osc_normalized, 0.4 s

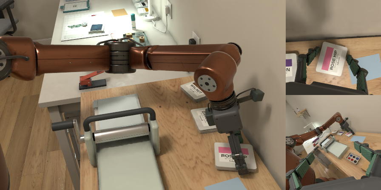R 512 49 299, -21 92 -34, 97 15 -19, 138. L 614 558 24, 30 13 -94, 44 -90 1, 102. Camera 744 -18 627, -50 64 -58, 82 57 -7

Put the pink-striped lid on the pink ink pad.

[0.000, 0.000, 0.000, 0.000, 0.000, 0.000, -1.00, -0.003, -0.005, 0.137, 0.000, 0.000, 0.000, -0.48]
